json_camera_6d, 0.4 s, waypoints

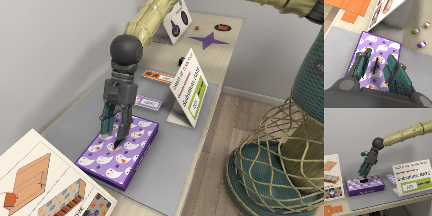R -141 65 553, -20 95 24, -92 -26 29, 44. Base. Camera 561, -2 -70 -71
{"arm": {"position": [-0.141, 0.065, 0.553], "rotation": [-0.340, 0.168, -0.925, -0.920, -0.264, 0.290], "gripper": 0.044}, "base": [0.000, 0.000, 0.000]}

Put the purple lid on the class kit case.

{"arm": {"position": [-0.112, -0.004, 0.492], "rotation": [-0.340, 0.168, -0.925, -0.920, -0.264, 0.290], "gripper": 0.070}, "base": [0.000, 0.000, 0.000]}
